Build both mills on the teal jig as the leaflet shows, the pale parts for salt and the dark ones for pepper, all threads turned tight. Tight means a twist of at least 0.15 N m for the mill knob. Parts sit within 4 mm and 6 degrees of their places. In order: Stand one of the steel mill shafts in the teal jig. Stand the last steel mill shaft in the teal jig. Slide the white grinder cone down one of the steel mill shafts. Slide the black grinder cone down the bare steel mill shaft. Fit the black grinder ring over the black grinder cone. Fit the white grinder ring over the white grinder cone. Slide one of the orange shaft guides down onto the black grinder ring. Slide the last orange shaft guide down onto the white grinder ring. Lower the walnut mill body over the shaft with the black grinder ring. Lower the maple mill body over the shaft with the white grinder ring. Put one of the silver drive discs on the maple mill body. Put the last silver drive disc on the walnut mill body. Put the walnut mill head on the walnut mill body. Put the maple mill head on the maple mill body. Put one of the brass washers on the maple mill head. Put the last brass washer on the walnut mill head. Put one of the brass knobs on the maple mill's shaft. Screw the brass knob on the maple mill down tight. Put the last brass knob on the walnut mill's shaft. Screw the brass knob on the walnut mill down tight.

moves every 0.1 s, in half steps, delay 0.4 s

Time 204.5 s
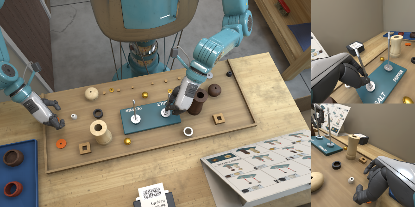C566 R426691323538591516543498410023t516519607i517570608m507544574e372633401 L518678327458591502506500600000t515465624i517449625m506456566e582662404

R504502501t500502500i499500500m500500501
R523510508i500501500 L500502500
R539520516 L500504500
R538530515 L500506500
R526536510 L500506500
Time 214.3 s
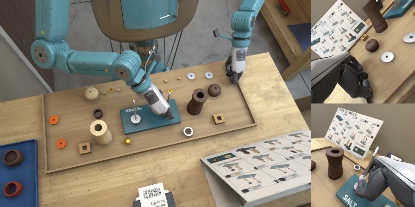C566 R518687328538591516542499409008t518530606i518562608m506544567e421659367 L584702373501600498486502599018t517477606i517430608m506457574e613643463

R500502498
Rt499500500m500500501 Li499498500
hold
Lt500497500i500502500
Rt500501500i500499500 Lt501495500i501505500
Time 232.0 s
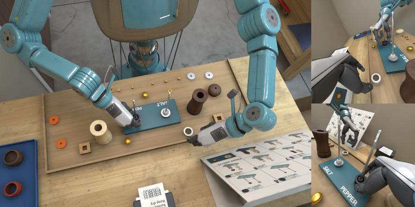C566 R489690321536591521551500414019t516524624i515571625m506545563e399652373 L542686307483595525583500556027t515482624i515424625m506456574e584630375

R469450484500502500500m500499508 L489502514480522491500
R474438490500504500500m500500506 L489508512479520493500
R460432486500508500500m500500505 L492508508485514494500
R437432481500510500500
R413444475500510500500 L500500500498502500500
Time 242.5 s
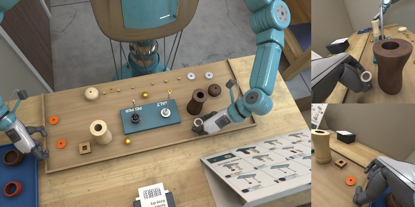C566 R419692298539591511533498406030t515515610i516575607m506544574e376631382 L548697320470591529569500572020t515478625i515428625m507457574e597638388

Lt501494498i501506498m500500497
Rt500501498i499503501m500500501 Lt501493498i501507498
L500488500i501507499m500500497
Rt500499499i499504501m500500502 L500470500t500493499m500500497
L500444500m500500497
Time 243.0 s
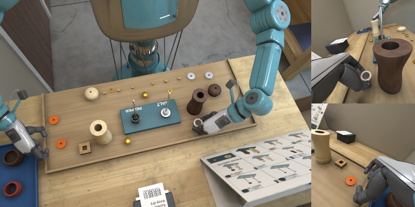C566 R419692298539591511533498406025t516518608i517571607m506544572e376631382 L548697320470591529569500572017t515475624i515430625m507457574e597638388

L498424500m500500497
L498410500501496502500
L494404501501494502500m500500497
L483400502500490500500e527456500
L468400503500488500500e522454495
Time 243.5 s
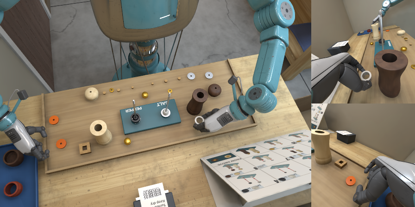C566 R419692298539591511533498406027t516518607i516576608m506544574e376631382 L547687320470591529569500572016t515475624i515431625m507457568e601634389

L451406507500488500500m500500497
L437416507502488500500
L424424507502488500500
L416438509500488502500m500499499
L424462509500488502500
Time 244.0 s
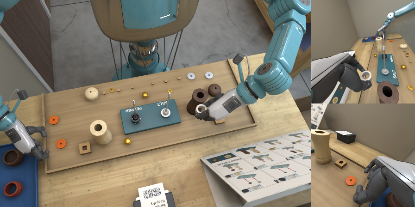C566 R419692298539591511533498406027t516518607i516576608m506544574e376632382 L541661320467591526563500578016t515475624i515431625m507456565e607624388

L439482506500492502500
L467494502500496500500
hold
hold
hold
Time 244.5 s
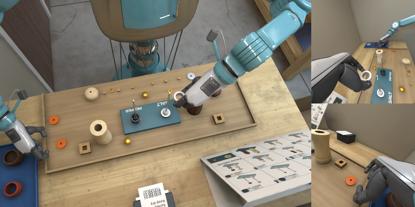C566 R419692298539591511533498406027t516518607i516576608m506544574e376631382 L521647322464591523554500584017t515475624i515431625m507456563e602619382

L500500500
R504502501 L499500504
R517512506 L494504515
R532522512 L490512526
R538532513502500500500 L488522526e508506508
R535536510 L492532517
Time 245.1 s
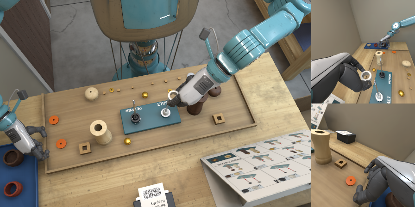C566 R419692298539591511533498406027t516518607i516576608m506544574e376632382 L520647322465591523554500584017t515475624i515431625m507456563e602619381

R521536505 L496544507
R507530504 L499560504
R500518502 L500578502
L500592500
R500502500 L500598500
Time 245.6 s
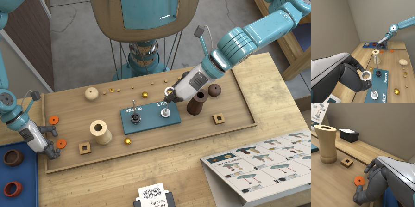C566 R427699301539591512533499406027t516518607i516576608m506544574e379636382 L518653327465591523554500584017t515475624i515431625m507456563e603622383

L500592500
L500572500
L500550500e493516504
L500534498
L500528500
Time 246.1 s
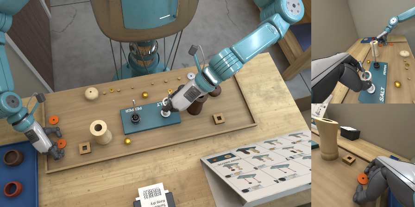C566 R427702301539591512533499406027t516518607i516576608m506544574e379637383 L518675328464591523554500584017t515475624i515431625m507456563e600633387

L500526500
L500522500
L500514498
hold
L500500500
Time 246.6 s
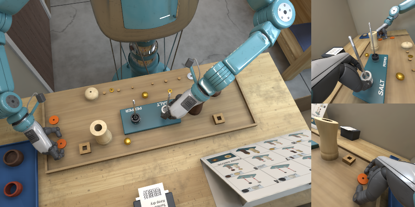C566 R427702301539591512533499406027t516518607i516576608m506544574e379637383 L518687328464591523554500584017t515475624i515431625m507456563e599637388

hold
Rt500503500i500497500 Lt500495499i500505499
R500502500500502500500t501506500i501495500 Lt500498500i500502500
Ri501495500 Lt500501500i500499500
Ri501495500 Lt500501500i500499500
R500502498498498500500i501495500 L500498500t500502500i500498500
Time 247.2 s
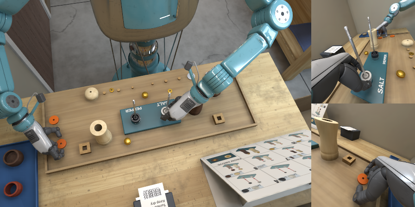C566 R427702301539591512533499406027t516518607i516575608m506544574e379637383 L518689328465591523554500584017t515475624i515431625m507456563e598638388

Ri500495500 L505488497t500502500i500498500
Rt499498500i500499500 L510476494t500507500i500494500m500500502
R500504500t499501499i500499499m500500499 L515460489m500501506
Rt499503499i501497498m500500497 L520448486
L516446492497496495500m500500506
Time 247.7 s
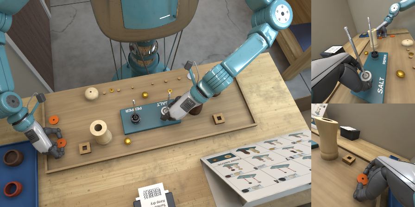C566 R427702301539591512533498406018t518523607i517568608m506544574e379638383 L518688327465591523554500584020t515477624i515428625m507456563e599637388

R500500500t499504500i500496499m500500497 L513448499494492490500m499500506
R500490500m500500497 L522448509492486484500
R500476500i500495499m500500497 L533444518489482479500m500500503
R502458500t500502499i501496499m500500497 L543446525488480474500
R504446501t500501499i501497499m500500497 L551452529490480475500m500500501e533460516
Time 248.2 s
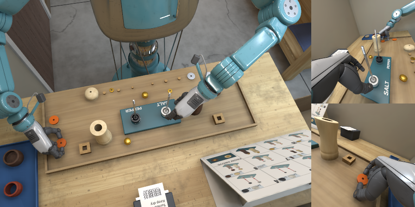C566 R427702301539591512533498406017t518524606i517568608m506544571e379638383 L522676325467592520551500586028t515483624i515423625m507456571e603631388

R519428505 L555462529490482475500e532462520
R537412509500500498500m500501500 L557470528492482473500
R556410515i500497499m500500501 L553482527493484476500
R570416519 L542492522494486480500
R581426521t500502499 L524498512
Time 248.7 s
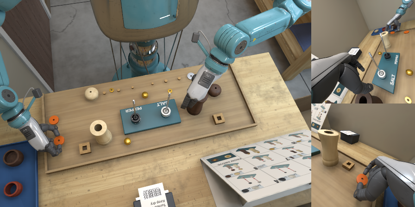C566 R429690301539592512533498406017t517524607i518568608m506544566e375630383 L535663331486599505535501593029t515484624i515423625m506457574e612621392

R587432523i501496499m500500499 L507500504501498496500
R592438526t500503498i501496498m500500498 L500500500
R594444527i501495498m500500497
R598448528 L500500500500500500500
R600452528m500501498
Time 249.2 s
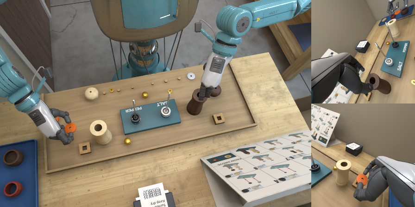C566 R447669306539591512533498406017t518524607i517568608m506544567e374625380 L544661336499600500526500597029t515484624i515423625m506457574e615618395

R600456528
R598462528
R589474523
R570484519
R538494511
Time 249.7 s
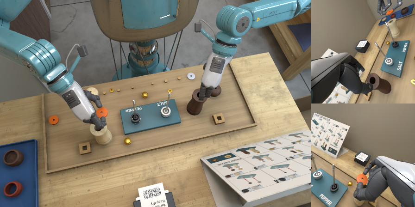C566 R473655314539591512533498406017t518524607i518568608m506545564e387635368 L544660335500600500526500597029t515484624i515423625m506457574e615618395

Rt499502499i500495498
R500500500t499501499i500497499m500500501
Rm500499502
Rm500499503
R500500500m500499503 Lt500503500i501495501m500500504
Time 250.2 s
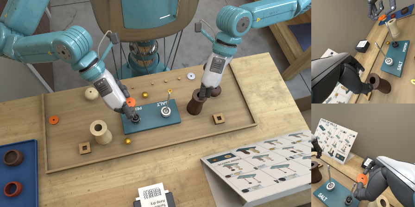C566 R488651318539591512533498406017t518524607i517568608m506545563e399639359 L544660335500600500526500597029t515484624i515423625m506457574e615618395

Lt500512501i503489501m499498520
Lt500520501i505479501m499478542
Lt500523499i505480499m500445545
Lt500518497i506487498m501446529
Li504492498m501461509
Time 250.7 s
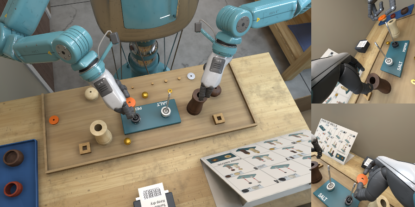C566 R488651318539591512533498406017t518524607i517568608m506544567e399639359 L544660335500600500526500597034t515487625i516418626m506457581e615618395

Lm501481500
Li501497499
hold
Lt500493502i500502501m500501500
R503504505501500502500 Lt500487501i500505500m500508499
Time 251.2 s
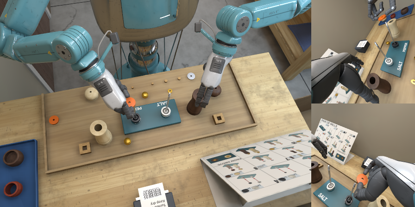C566 R488651318539591512533498406017t518524607i517568608m506544567e399639359 L544660335500600500526500597096t515512623i524395624m506398626e615618395

R507508512505500503500 Lt500484501i500510500m500512500
R508510516505500503500 Lt500488500i500511500m500511500
R508510516506500501500 Lt500496500i500511500m500512500
R507508512504500501500 Lt500496500i500504500m500505500
R504506507 Li500504500m500505500
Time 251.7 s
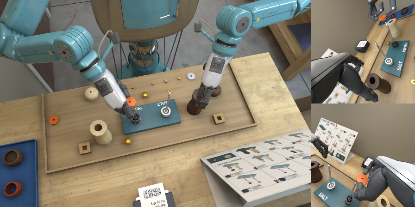C566 R489652319538592513533500406017t518524607i517568608m506544567e400640359 L544660335500600500526500597083t515500625i523403626m506401625e615618395

R503502505501500502500 Lt500497500i500499500m500501500
R501502504 Lt500493500i500502500m500503500
R502502500 Lt501500500i500499500m500501500
R500504498 Lt500496500i500502500m500503500
R500504498 Lt500503500m500501500
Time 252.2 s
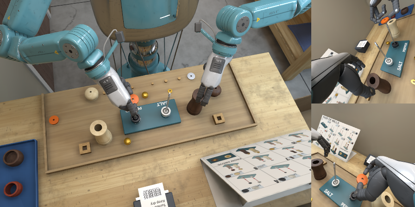C566 R490654322537592516533504406017t518524607i517568608m506544567e402641359 L544660335500600500526500597066t515493624i523412626m506412625e615618395

R500506498 Lt500502500
R502506499
R502506500
hold
hold
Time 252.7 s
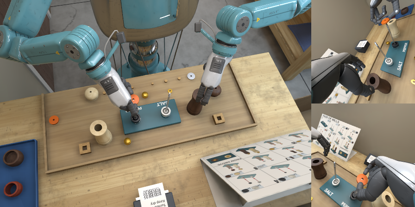C566 R491655322536592516533504406017t518524607i517568608m506544567e402641359 L544660335500600500526500597063t515492624i523414626m506414625e615618395

hold
R498510500
R498520500
R500520500
R500512500
R500506500
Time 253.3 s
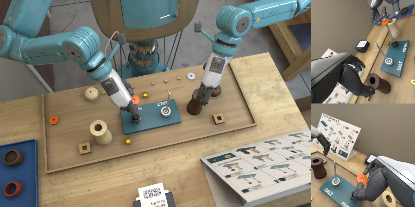C566 R491656322536592516533504406017t518524607i517568608m506544567e402642359 L544660335500600500526500597063t515492624i523414626m506414625e615618395

R500506500
R500506500
R500506500
R500512500
R500524500
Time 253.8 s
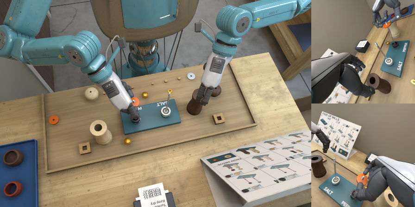C566 R491659322536592516533504406017t518524607i517568608m506544567e401643361 L544660335500600500526500597063t515492624i523414626m506414625e615618395

R500546500
R500570500
R500586500
R500590500
R500580500
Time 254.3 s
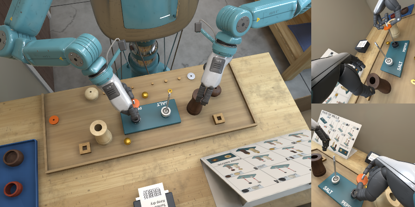C566 R491664322536592516533504406017t518524607i517568608m506544567e401645363 L544660335500600500526500597063t515492624i523414626m506414625e615618395

R500566500
R500544500
R498526500
Re496498499
R500504500
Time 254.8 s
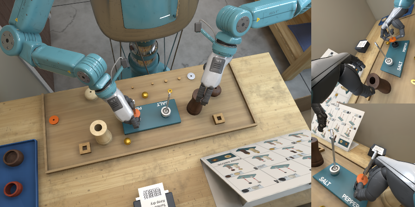C566 R491685321536592517533504406017t518524607i517568608m506544567e401652371 L544660335500600500526500597063t515492624i523414626m506414625e615618395

hold
hold
R500500500500498500500t499500500i500498500
Rt500500501i500499500
Rt500499500i500501500
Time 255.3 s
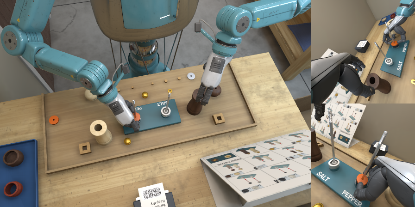C566 R491690321536592516533504406017t518524606i517568608m506544567e400652371 L544660336500600500526500597063t515492624i523414626m506414625e615618395

R498498500500502500500t500498500i500502500
R494488499t500497500i500503500
R489472495t499496500i499505500m500500501
R483454492t499495500i499506500m500500504
R478440491t499497500i499505499m500500505
R477436492499500504500m500500505
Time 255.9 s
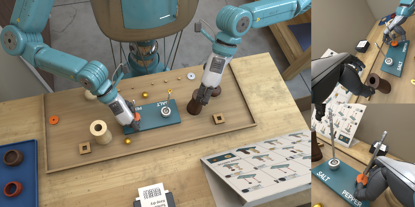C566 R490690321536592516533504406019t517523607i517569608m506544567e400651371 L544660335500600500526500597063t515492624i523414626m506414625e615618395

R476436498496500507500
R452442503496500509500m500500502
R421452504495500511500
R403472503495498513500
R394492504492498515500
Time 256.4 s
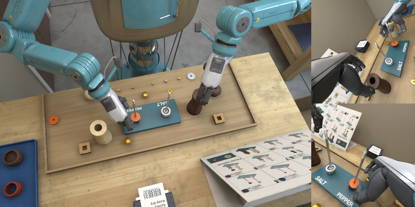C566 R485676320535592515533503406027t516518607i516576608m506543573e395645368 L544660335500600500526500597063t515492624i523414626m506414625e615618395

R392508503492500515500
R394518506494500515500
R394526506495500513500
R396532504492500515500
R399540503492500515500
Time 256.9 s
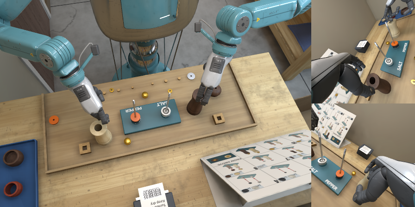C566 R462668320524597510533501406027t516518607i516576607m506543574e377627377 L544660335500600500526500597063t515492624i523414626m506414625e615618395

R401546503492500515500
R404556504495500513500
R414562506495500513500
R437564504495500513500
R462558503496500509500
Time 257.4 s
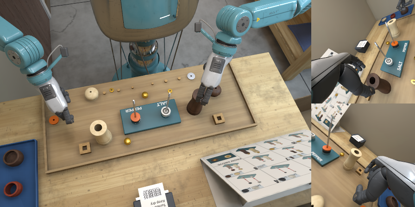C566 R434677321511599504533500406027t516518607i516576607m506543574e367600386 L544660336500600500526500597063t515492624i523414626m506414625e615618395

R483536502497500505500
hold
hold
hold
hold
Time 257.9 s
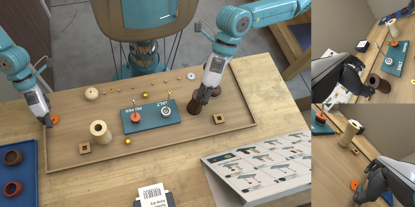C566 R416692322501600499533499406027t516518607i516576607m506543574e367600387 L544661335500600500526500597063t515492624i523414626m506414625e615618395

R500526500
R500548500
R500552500
R500538498
R500520500
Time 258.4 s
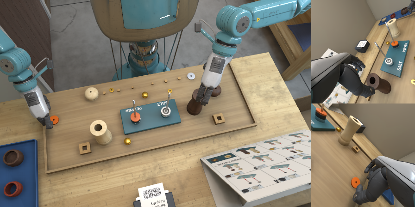C566 R416694322500600498533498406027t516518607i516576607m506543574e367602387 L544660336500600500526500597063t515492624i523414626m506414625e615618395

R500506500
hold
hold
R500502500500502500500t501505500i501495500
R500502500500504500500
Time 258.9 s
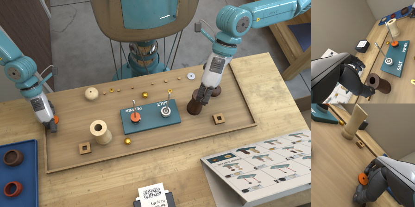C566 R416702322500600499533498406027t516518606i516576607m506543574e368610387 L544660336500600500526500597063t515492624i523414626m506414625e615618395

R500504500500502500500
R500504500500498500500t500502500i500495500
Ri500495500
Rt500500501
Rt500498500i500500501
Rt500501500i500499500m500500499
Rt500504499i501497499m500500497
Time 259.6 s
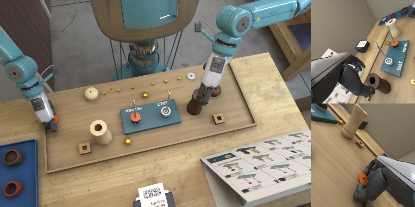C566 R416703322500600499533499405019t517522606i517570607m506543574e368610387 L544660336500600500526500597063t515492624i523414626m506414625e615618395

hold
R500490500t500504499i500496499m500500497
R500476500t500504499m500500497
R500460498i501495498m500500497
R506448499m500500497
R524432502
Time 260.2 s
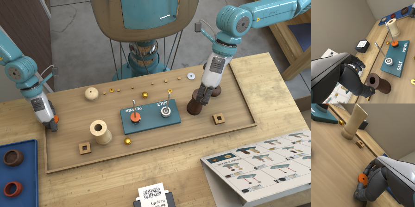C566 R416702322500600499533499405017t517524606i517568608m506544571e368609387 L544661336500600500526500597063t515492624i523414626m506414625e615618395

R545418500m500500497
R566416501
R580422503m500500497
R588432502
R594438504e516592475
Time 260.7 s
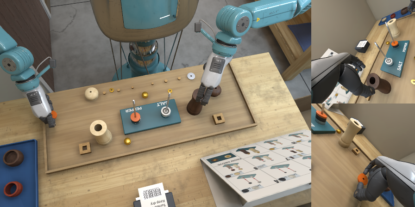C566 R421686322500600498532498405017t517524606i518568608m506544567e367599386 L544660335500600500526500597063t515492624i523414626m506414625e615618395

R598442505m500501499
R600446503
R600450501
R602454502
R604456504
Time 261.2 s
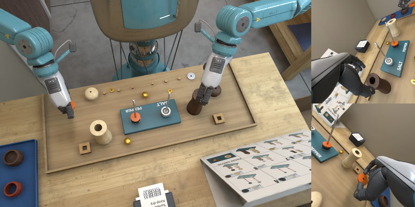C566 R445668323500600498533498406017t517524606i518568608m506544564e371616381 L544660336500600500526500597063t515492624i523414626m506414625e615618395

R604460504
R606462503
R608466503e620504430
R610470504e608476435
R610474504e597452439
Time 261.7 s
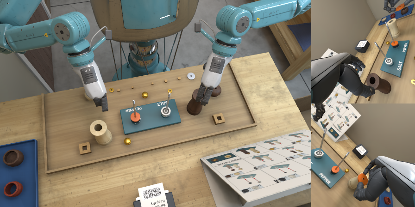C566 R472656324500600499533498406017t517524606i518568608m506545563e398638359 L544660335500600500526500597063t515492624i523414626m506414625e615618395

R610482504e589440445
R606492505e584442458
R584510502e567468479
R557524501e544496496
R529520501
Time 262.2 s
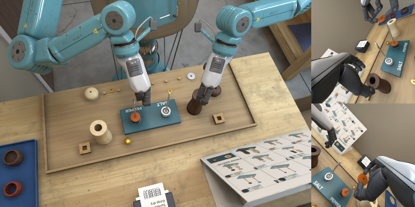C566 R501648325500600499533499405017t517524606i518568608m506545563e427630342 L544661336500600500526500597063t515492624i523414626m506414625e615618395

hold
hold
R500500502
hold
R504504507500500498500
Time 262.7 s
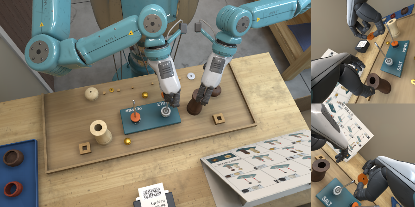C566 R515651325500600499532499405017t517524606i518568608m506545563e438627339 L544660335500600500526500597063t515492624i523414626m506414625e615618395

R507510512
R509512514499500496500
R507510512
R506508510500500498500
R504506507
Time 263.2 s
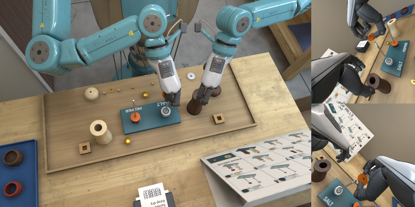C566 R516652326501600499533499405017t517524606i518568608m506545563e438628340 L544660335500600500526500597063t515492624i523414626m506414625e615618395

hold
R500502502
R500504500500500498500
R501504496
R499504496
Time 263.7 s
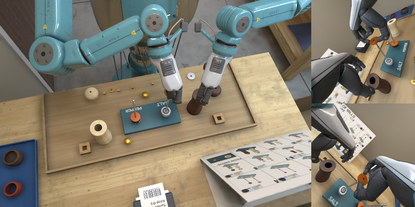C566 R517654329503600499532498405017t517524606i518568608m506545563e439629340 L544660335500600500526500597063t515492624i523414626m506414625e615618395

R499504496
R499506498
R500506500
hold
hold
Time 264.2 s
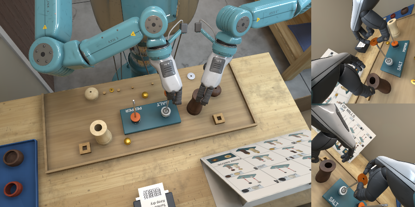C566 R517655328504600499532498405017t517524606i518568608m506545563e438630341 L544660335500600500526500597063t515492624i523414626m506414625e615618395

hold
L518496504
R500502500 L535494508
R500512500 L537498509
R500522502 L529506507
R498520500 L516506504
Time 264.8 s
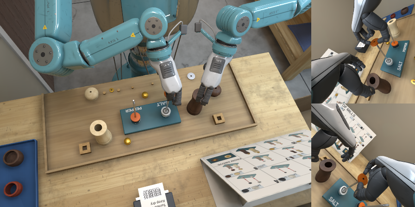C566 R517656328504600499532498405017t517524606i518568608m506545563e438630341 L545660336500600500526500597063t515492624i523414626m506414625e616618396

R500510500
R500506500
R500504500
R500504500
R500508500
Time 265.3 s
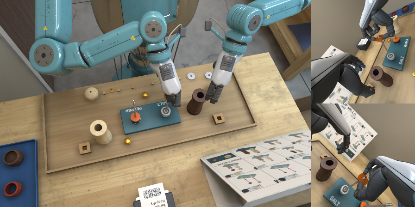C566 R517659328504600499532498405017t517524606i518568608m506545563e437632342 L552661337499600500526500597063t515492624i523414626m506414625e620617401

R500518500502500492500
R498528500506500485500
R498532500510498474500
R498534500512498466500
R496536499511500464500e435532530
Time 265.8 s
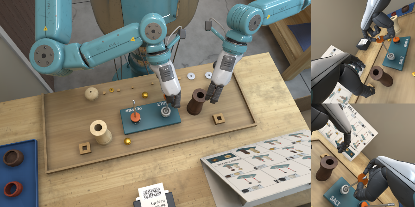C566 R517661328504600499532498405017t517524606i518568608m506545563e436634342 L552661337500600500526500597063t515492624i523414626m506414625e620617401

R496538499510500465500e441528533
R498554500507500479500
R500570500
R502578500
R500574500
